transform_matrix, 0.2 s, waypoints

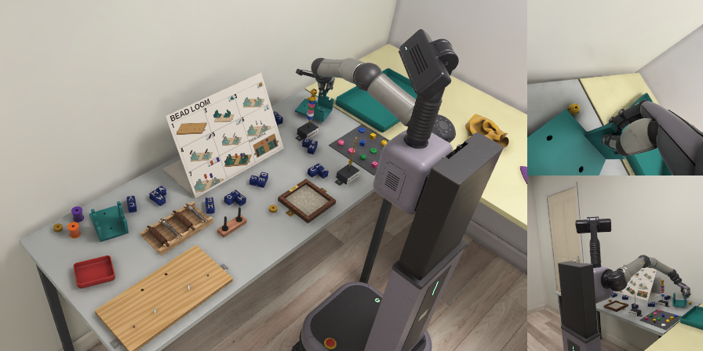R 635 -320 885, 0 0 -100, 26 -96 0, 4, tips 12 32 104, 20 48 105, 5 48 105, -8 34 50. Base. Camera -508 1245 2210, 49 -54 -68, -70 -71 7
matrix: 0.965 0.263 -0.002 0.635 0.263 -0.965 0.001 -0.320 -0.002 -0.002 -1.000 0.885; gripper: 0.004; thumb: 0.012 0.032 0.104; index: 0.020 0.048 0.105; middle: 0.005 0.048 0.105; ring: -0.008 0.034 0.050
base: 0.000 0.000 0.000

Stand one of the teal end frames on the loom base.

matrix: 0.965 0.261 0.000 0.628 0.261 -0.965 0.004 -0.318 0.001 -0.003 -1.000 0.940; gripper: 0.000; thumb: 0.015 0.051 0.096; index: 0.018 0.039 0.102; middle: 0.004 0.040 0.101; ring: -0.008 0.034 0.049
